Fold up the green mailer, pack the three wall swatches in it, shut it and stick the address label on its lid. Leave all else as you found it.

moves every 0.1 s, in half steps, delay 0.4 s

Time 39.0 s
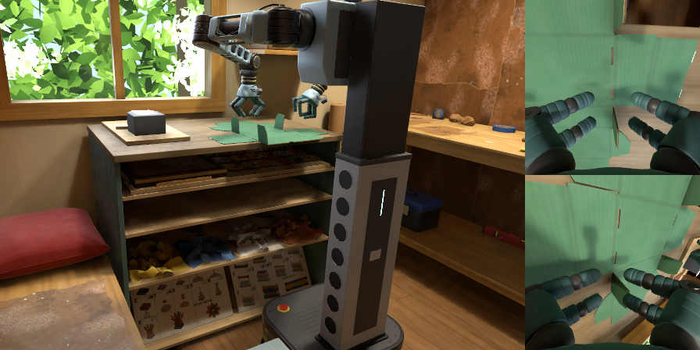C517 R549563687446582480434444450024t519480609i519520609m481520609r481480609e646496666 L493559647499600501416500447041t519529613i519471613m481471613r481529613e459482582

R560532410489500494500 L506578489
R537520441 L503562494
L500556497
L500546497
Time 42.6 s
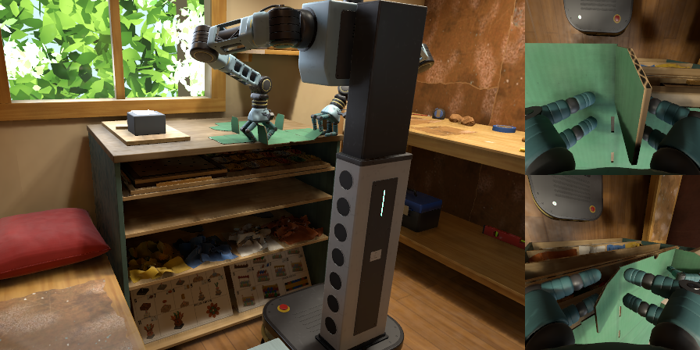C517 R565573650451581468432441456024t519480609i519520609m481520609r481479610e660496658 L503580632500600501416501447040t519529613i519473613m481472613r481527613e458492579

R423534453
R437552461 Lm500492503r500513505
R458550474
R480534489 Li500490505m500492503r500514505
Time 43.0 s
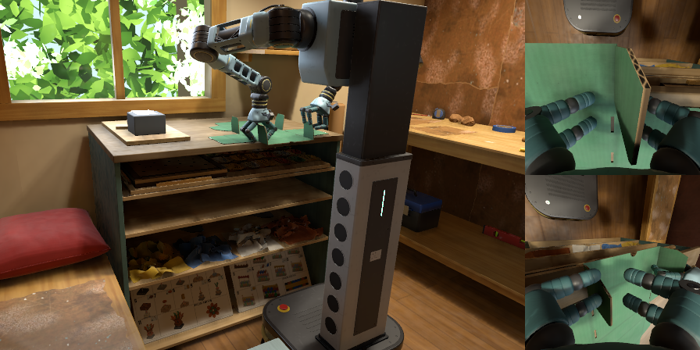C517 R552567645452582469431443456024t519480609i519520609m481520609r481478610e652497663 L503580632500600501415501447041t519529613i519472613m481472613r481527613e458492579

R501502501
R523466514 L500522497m500492503
R542448529 L500512497i500489505r500515505
R560450539r500499501 L500492497
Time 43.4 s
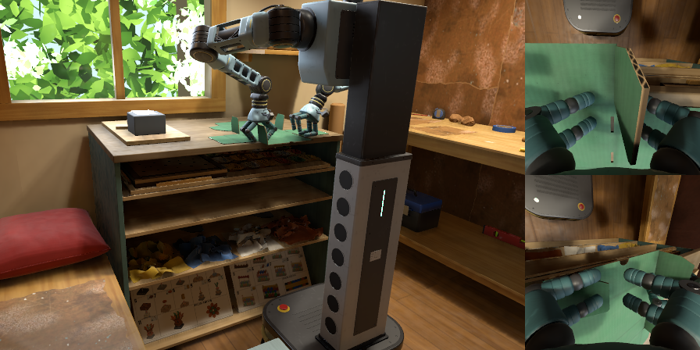C517 R543574639452582469431443456024t519480609i519520609m481520609r481480608e641503665 L503580632500600501415501447041t519529613i519472613m481472613r481527613e458492579

R572460547 L499478496e496484499
R579466549 L500468497i500491503e494480497
R570466540 L500452497i500497500m500501499r500507501e493472496
R554462529 L501436496i500504496m500503497r500496496e492464494
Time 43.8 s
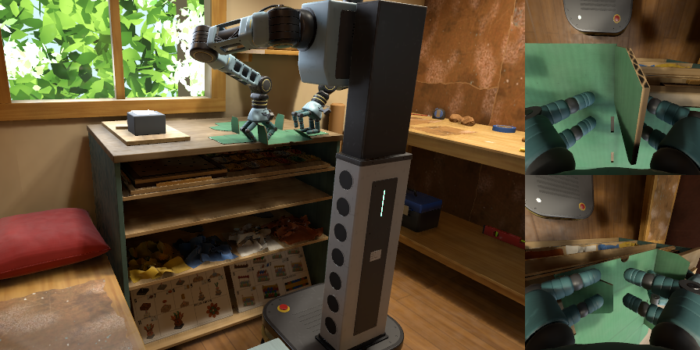C517 R546570641452582469431443456024t519480609i519520609m481520609r481481608e643502665 L503580632500600501415501447041t519529613i519472613m481471613r481529613e458492579

R521464521503500497500 L493428501501504499500t500492496i500510492m500510493r500489491e489462489
R483470522506500492500 L477428508503508494500i500510493m500510494r500489492
R439478529510500485500e428504543 L449444517504514487500i500509495m500508496r500490495
R399484543514500475500e375508564 L416466518507520479500i500503498m500502498r500497498
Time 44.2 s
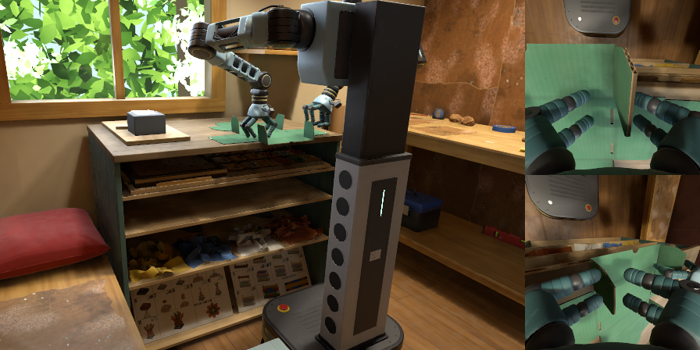C517 R558564649452582469431443456024t519480609i519520609m481520609r481480609e656495661 L503574632500600500415500447047t519529613i519466617m481468616r481536618e458489578

R374498551520500469500 L391496506510526473500i500502499m500502500r500497499
R360516557524500465500 L376526485512532469500i500502499m500502499r500498499
R367544550526500463500 L372548464513534468500t500497499i500505498m500505498r500495498
R387572541526500463500 L370560451513534468500t500499500i500502500m500501500r500498500
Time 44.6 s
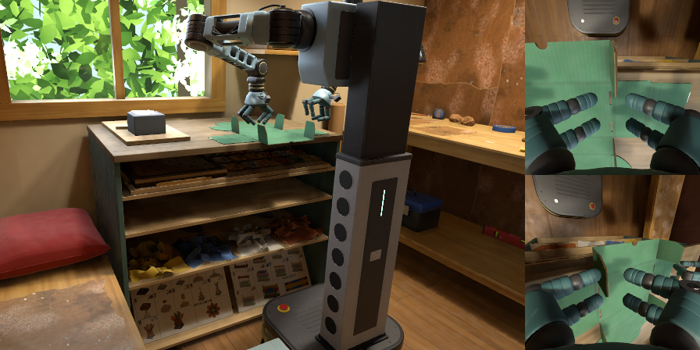C517 R555560654456585471428447454024t519480609i519520609m481520609r481480609e655493662 L499564633504600502413504451029t519521609i519476610m481478610r481524610e455483575

R418586530523500469500 L382560451513532470500i500501500r500499500
R449580519519502476500 L399552457513526476500t500501500
R476570510514502486500 L430536468510520482500t500501500
R490564504510500490500e455520485 L461520480
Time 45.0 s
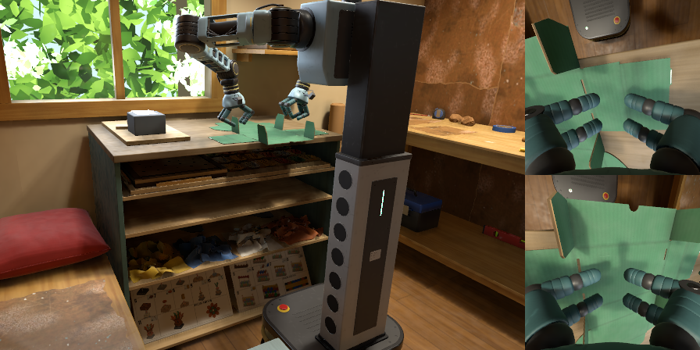C517 R534563663474595481421468448024t519480609i519520609m481520609r481480609e628495671 L480568631522597505408522466025t519520609i519479609m481480608r481521609e450485561

R499556501e469518488
R499544501 L497502497
R501528501
hold
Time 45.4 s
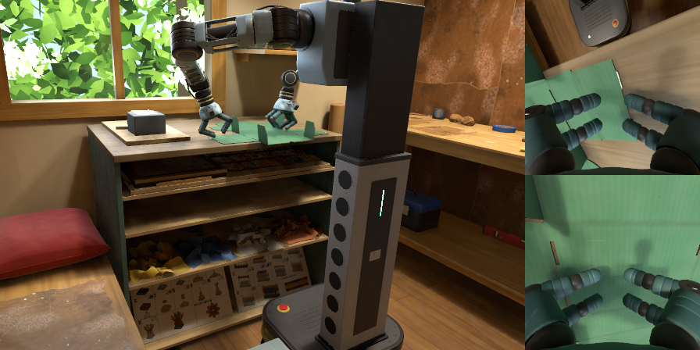C517 R526576666487599490417483447024t519480609i519520609m481520609r481480609e608499670 L465575625536593507409537481025t519520609i519479609m481480609r481520609e449490552

Rt500498503r500497503
R500520497500502500500t500497503
Rr500496504
Rt500496504r500495504
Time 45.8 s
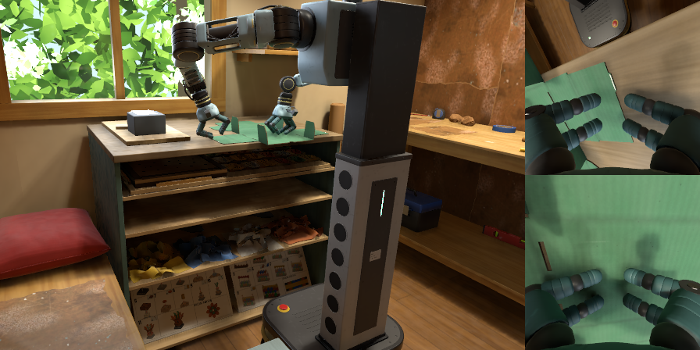C517 R526581667489599492417486446023t519481607i519520609m481520609r481482607e604501669 L464576624537593507409538483025t519521609i519479609m481480609r481520609e450491552

Rt500496504
Rt500495505r500494505 L500502500
L501508501
Rr500494505 L501514501
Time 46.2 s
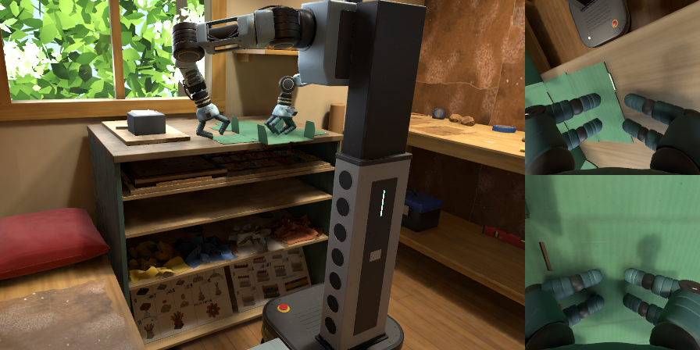C517 R526581667490599493417487446023t519481607i519520609m481520609r481482607e603501668 L464576624537593507409538483025t519521609i519479609m481480609r481520609e450491552

Rt500494506r500493506 L504520504
L506522506
R501520499r500492506 L511516509
Rt498493506 L515508510
Rt497493507r500492506 L518502513503500500500
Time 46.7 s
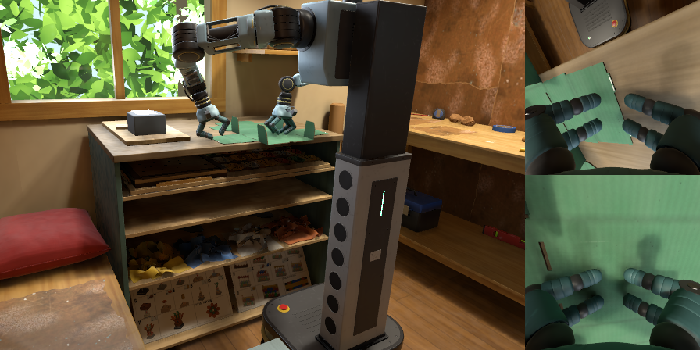C517 R525581667490599493417488446023t519481607i519520609m481520609r481481607e603501668 L464577624537593507409538483025t519521609i519479609m481480609r481520609e450492552

L517500511508502500500e499494499
Rt497493507 L517496511521502499500
L515492510537502497500
Rt500493506 L514490509550500496500r500495500
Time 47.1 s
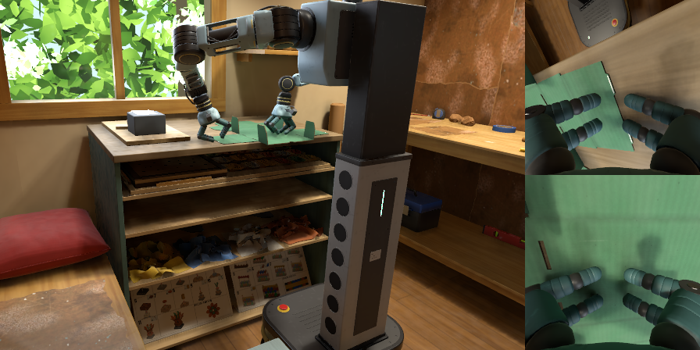C517 R525580667490599493417488446023t522481608i519520609m481520609r481480608e603501668 L465580625537593507409538483025t519520609i519479609m481480609r481520609e450493554

L514488506557498495500r500493499
Rr500493506 L514486509558490496500t500499500i500502499m500502499r500496498
L515488510552482496500t500498499i500505498m500505497r500493496
L517490514540466498500t500498499
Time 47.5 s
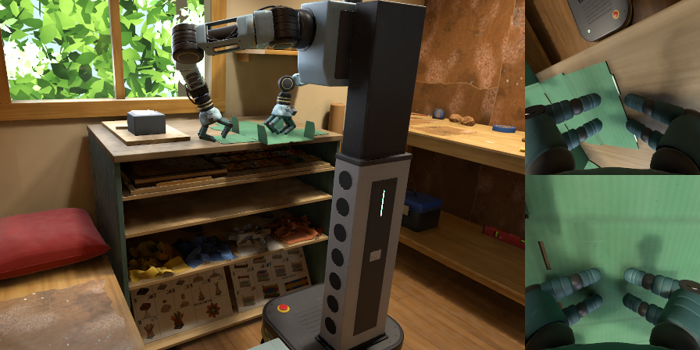C517 R525580666490599493417488446024t519480609i519520609m481520609r481479609e603501668 L466579626537592516409539486025t519520609i519479609m481480609r481526610e450492551

Rr500495504 L517496514524452499500m500503498
L514498514513442499500t500502502i500497502m500496502r500493498
Rt503493506r500495504 L514500511507440496500i500496502r500493499
Rr500495504 L511496511504440493500t500503502m500496502r500493499
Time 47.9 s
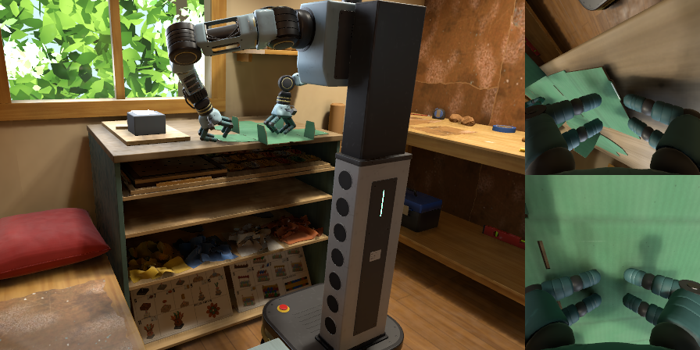C517 R525580666490599494416488446025t516479609i519520609m481520609r481478610e603501668 L467577627536582544410543494022t519519608i519481608m481481608r481528612e450492538

Rr500495504 L508496511500442489500r500493499
Rt502492506r500495504 L504494513492454480500r500493498
L500490514480470469500r500493498
L500486514472488457500r500493497
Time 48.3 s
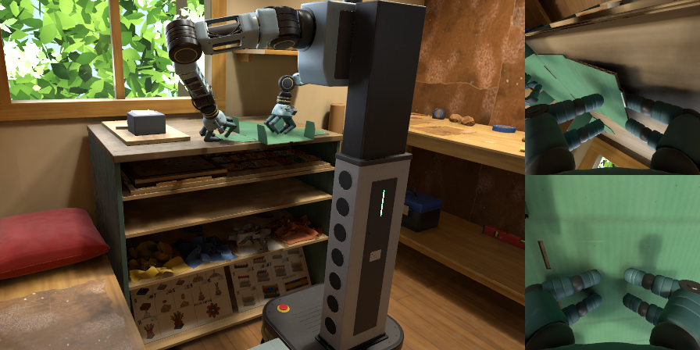C517 R525580666490599494416488446024t516480609i519520609m481520609r481479610e603501668 L467576629521577561415544473022t519519609i519482609m481481608r481524610e450491533

Rr500496504 L504482516466502452500t500502499i500497500m500497500r500496497
L515476519466516454500r500498498
Rt500492506 L525470523471528459500r500501500
L541460527479540470500t500504501i500495502m500496502r500506504
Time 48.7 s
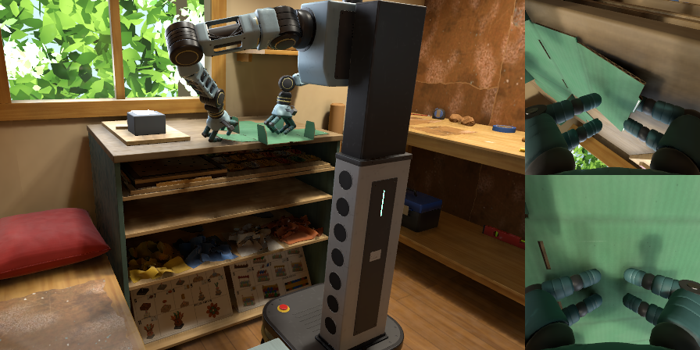C517 R525580667490599494416488446024t518480609i519520609m481520609r481479609e603501668 L467576630511578562429550450026t519522610i519480609m481480609r481521610e451492532

L556454534489548480500r500507506
L573442543494544489500r500508507
L590434555497532494500r500509509
Rr500498503 L601432563499520496500r500510510
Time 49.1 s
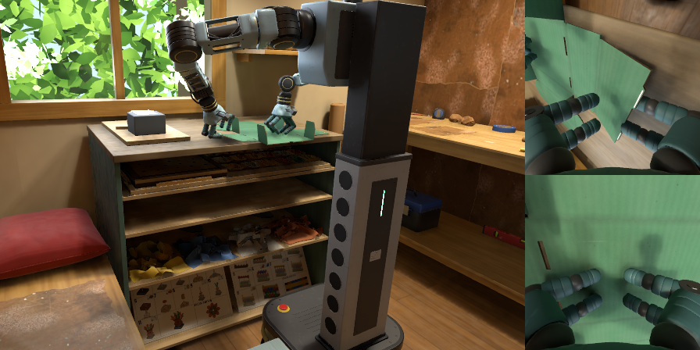C517 R525580667490599494416488446025t518479609i519520609m481520609r481479609e603501668 L468573631532583547440555443031t519525610i519478609m481477609r481518605e450491538

Rt498493506r500498503 L600426564500508494500r500506506
L603436565504504490500t500501500r500501501
L610454569509502486500t500501500r500498498e509500564
L611480570511500483500r500497497
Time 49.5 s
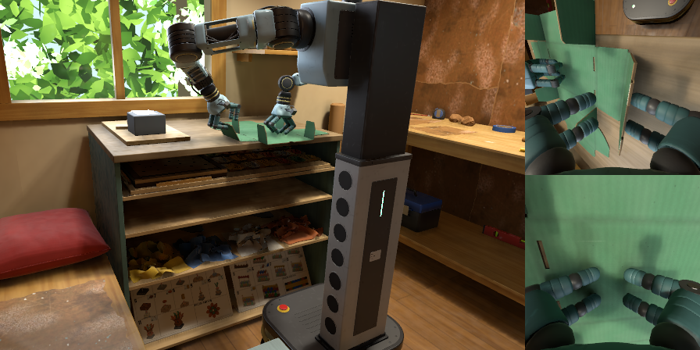C517 R525580666490599493416488446025t520479609i519520609m481520609r481478610e603501668 L478564635547581534433558454037t519527611i519474611m481474611r481525609e449492547

Rt499491506r500497503 L608500570513500482500r500498498
L589516559510500482500t500501500r500499499
L569522544509500486500t500501501
L525512517504500493500
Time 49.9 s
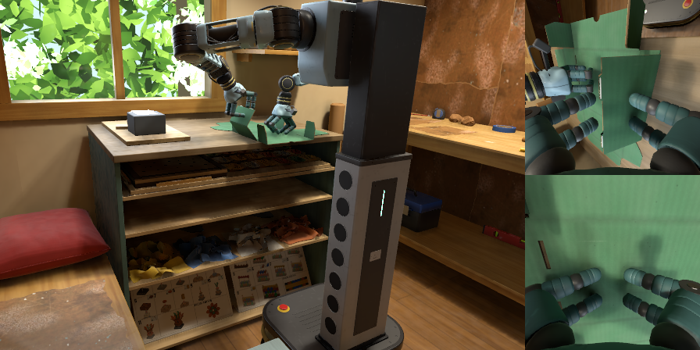C517 R525580667490599493416488447024t520480609i519520609m481520609r481479609e603501668 L493554646551579533433561457037t519526611i519473611m481474611r481528612e450491556

Rr500497504 L480492489500500503500
L435482460494498511500e481470455
L407482443489498517500e476462439
L392496433489500517500e479466433
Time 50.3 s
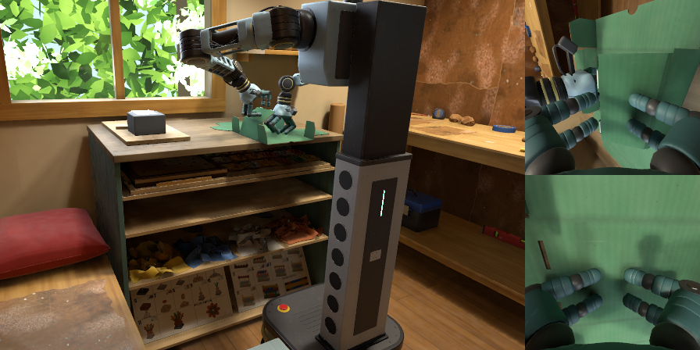C517 R525580667490599493416488447024t519480609i519520609m481520609r481479609e603501668 L509554655558572537439569461037t519526610i519473611m481474611r481526610e453495565

L387508428489500517500
R503510497t500491506 L387504428i500501499
R503490497 L390490431494500508500
R504478499499498504500 L407474440
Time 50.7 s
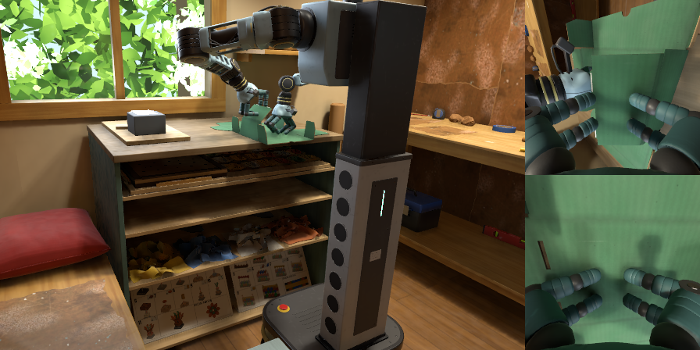C517 R525580667490599493416488447024t519480609i519520609m481520609r481479609e603501668 L502553651555575536437566460037t519527611i519473611m481474611r481526610e451492561

R510472501r500499503 L428462453t500501501i500499501m500498501r500502502
R534470517496492507500r500502499 L471454476497502506500t500513512i500483517m500485515r500515516
R565472534494486508500t500505497r500503497 L510452499491500511500t500517519i500480521m500480520r500520521
R599480555489478511500t500507495 L552460527486500520500
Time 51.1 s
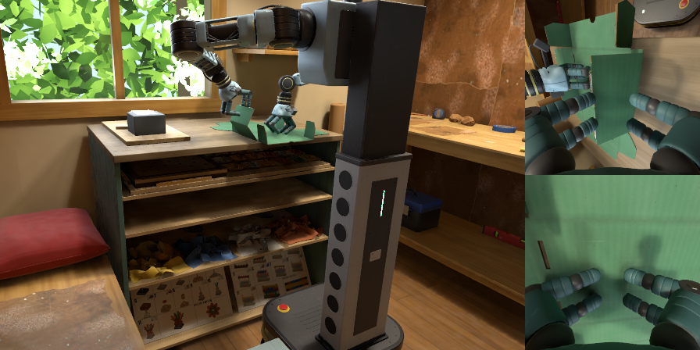C517 R525580666490599493416488447026t518479610i519520609m481520609r481478610e603501669 L484553640550580533433560457037t519527611i519474611m481474611r481526610e449489549

R622488570487472513500t500507495e617486508 L586474553481500530500r500509508e506478598
R638496580484468515500e622486498 L610500569478500535500t500503503e514480634
R645500585484466515500 L622526579477500539500e533482664
R645500585484466515500 L620554573476500541500
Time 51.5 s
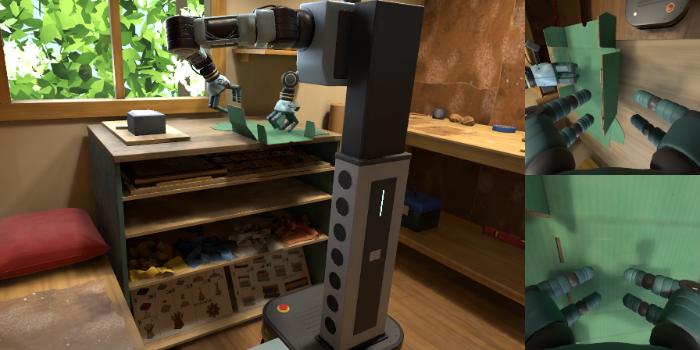C517 R529575669488599491419485444032t519472614i519520609m481520609r481478611e609499670 L476546635548582531431557456059t519538622i519462624m481463623r481537623e449486543

R642502582486468514500 L610576566476500541500
R621506569487472513500 L586602550476500541500
R593514552490478510500 L561624533477500539500
R556514532 L537622517480500534500
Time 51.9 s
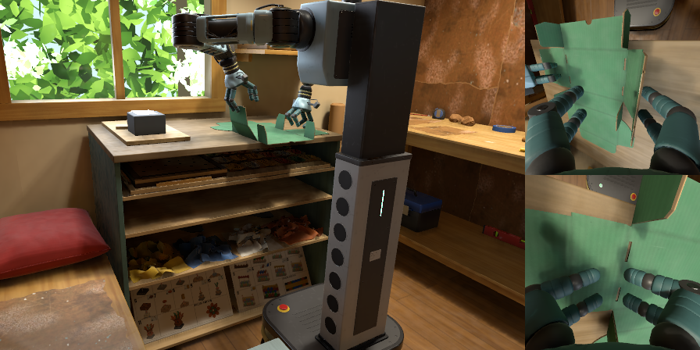C517 R549574680482597481430474433025t519479610i519520609m481520609r481480610e629497671 L491545644533592521423539450076t519546631i519454631m481454631r481546631e450483560

L520600509486500525500
L510566501493500515500
L504536499497500508500
L503522497t500499500r500498500
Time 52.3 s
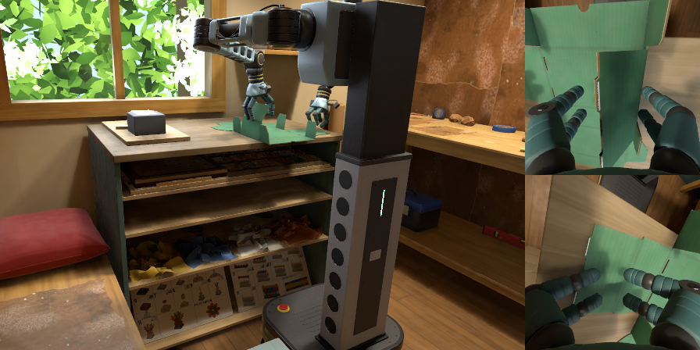C517 R569575692479593471444464426025t519479609i519520609m481520609r481480610e640497668 L505559654512599507417513446077t519546631i519454631m481454631r481546631e462485585

L500520497t500495500i500505500m500506500r500492501
L500526497t500490501i500511500m500512500r500486501e504508501
L500534497t500486501i500516500m500517500r500480501
L500538497t500488501i500510500m500511500r500483501
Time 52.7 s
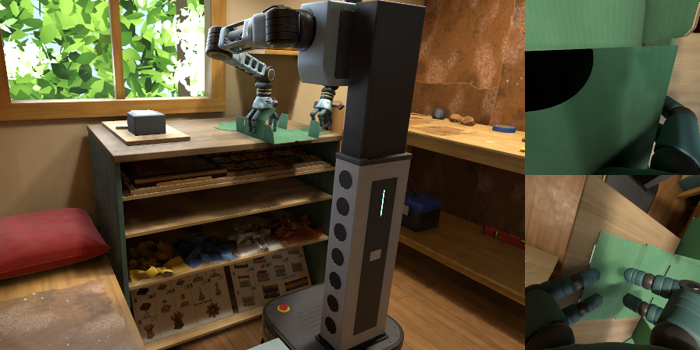C517 R572576694479593469446462424025t519479609i519520609m481520609r481480610e641497668 L507572655499600500416499446080t519549631i519454631m481454631r481550630e470490594

L501540496t500491501i500502500m500503500r500487501
L503542497t500494501i500495500m500495500r500491501
Lt500495501i500492500m500492500r500493501
R499500501 Lt500496501i500492500m500492500r500494501
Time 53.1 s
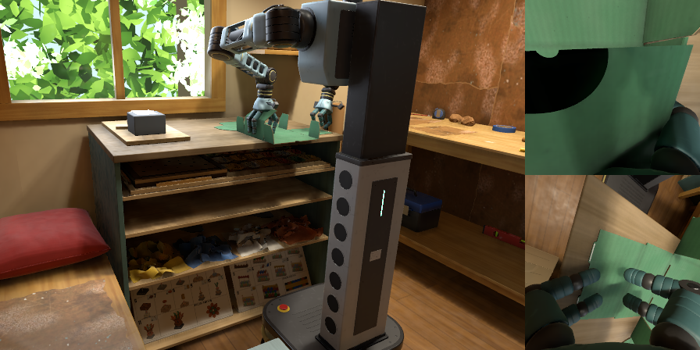C517 R572576694479593469446463424025t519479609i519520609m481520609r481480610e640497668 L507573655497600499416497446071t519549631i519462632m481463631r481549630e471490595

R496500501 L496502501500500500500
L493500499
hold
L496502499504500493500
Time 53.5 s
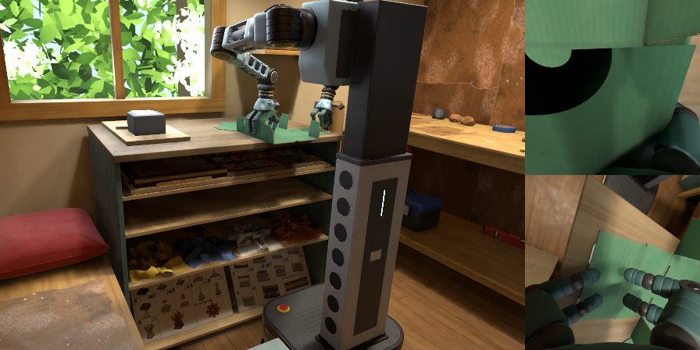C517 R572576694479593469446463424025t519479609i519520609m481520609r481480610e640497668 L508573655495600497416494446071t519550630i519463632m481464631r481551630e473491597

R501498496
L500502497
L499500496
L499500496
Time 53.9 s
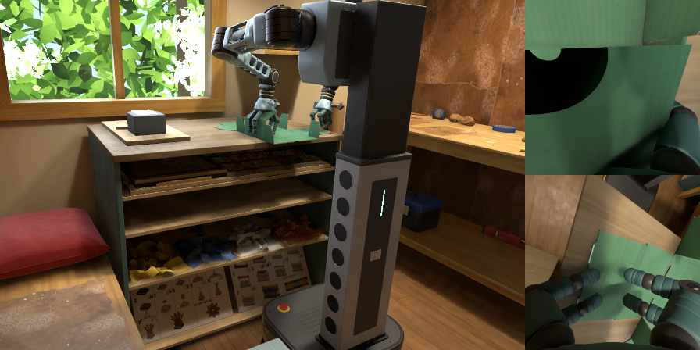C517 R572576695479593469446463424025t519479609i519520609m481520609r481480610e640497668 L507573656492600496416491446075t519549631i519458632m481459631r481549630e474490597

L499498496t500495500i500501500m500501500r500493501
R497492497 L499500496
R494484494501502499500 Lr500495501
R470476481504510496500 Lt500498500i500499499m500499500r500497500
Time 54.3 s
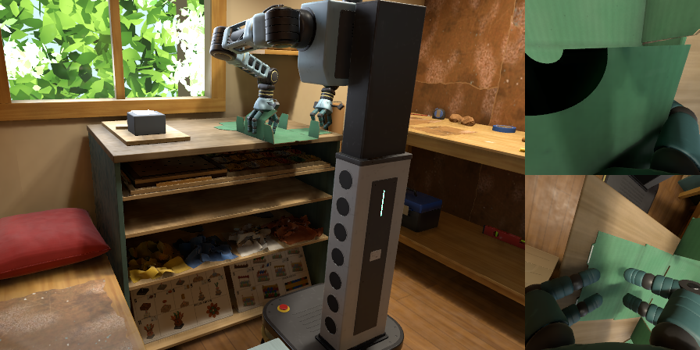C517 R572576694479593469446463424025t519479609i519520609m481520609r481480610e641497668 L507573656494600497416493446075t519549631i519458632m481459631r481549631e473490597

R438474463509520492500 Lt500499500i500498499m500498500r500498500
R400478444513530487500 Li500497500m500497500r500499500
R375486430516538485500e432498519 Lt500500501i500497500m500497500
R363498424517542483500e412502519 Lr500499500
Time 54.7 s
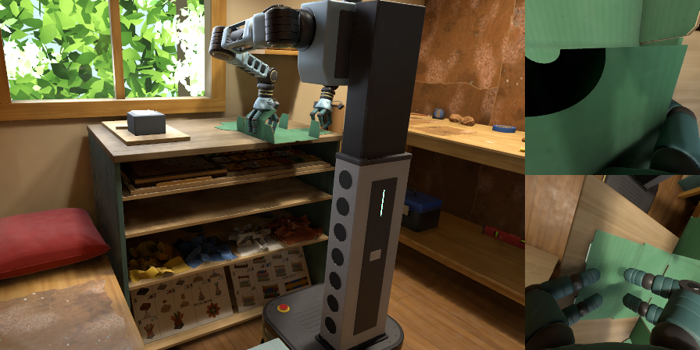C517 R572575694479593469446463425025t519479609i519520609m481520609r481480610e641497668 L507572656494600497416494446072t519546631i519458632m481460631r481547631e472490596

R366508424519542485500e395508516 Lm500498500
R396520440514534489500e407514508 Lt500498500i500501500m500501500r500498500
R432530460510524493500 Lt500495500i500506500m500506500r500492500
R468540479 Lt500494500i500508500m500508500r500490500
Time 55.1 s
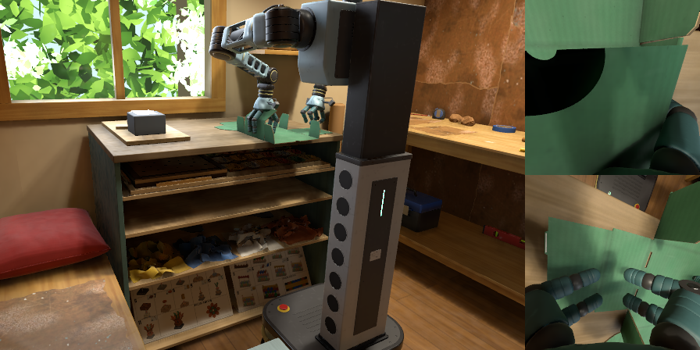C517 R559572688481596478434471431025t519479609i519520609m481520609r481480610e636496669 L507572656494600497416494446075t519547631i519456631m481458631r481547631e472490596

R486548489 Lt500496500i500505500m500505500r500493500
R494544494 Lt500496500
R497536497 Lt500498500i500498500m500498500r500497500
L501498496501500496500t500499500i500497500m500497500r500498500
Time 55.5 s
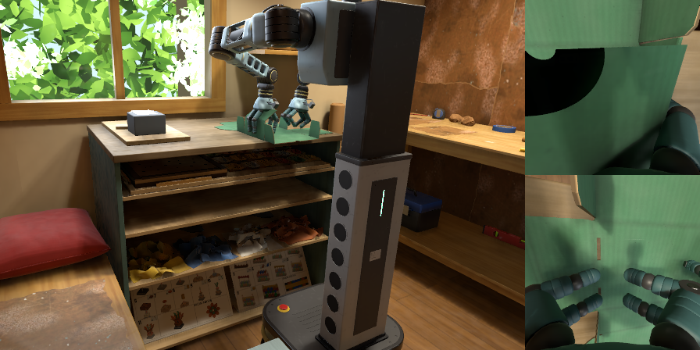C517 R541575678485598489420482443025t519479609i519520609m481520609r481480610e622497671 L507572656495600497416494446074t519546631i519456631m481458631r481547631e472490596

Rr500498502 L497492494503500492500i500496500r500499500
R497520497 L493480493507500487500t500499500m500497500
Rt500498503r500496503 L487470490510498482500r500499500
Rt500497503 L482458487514498475500m500499498r500498500
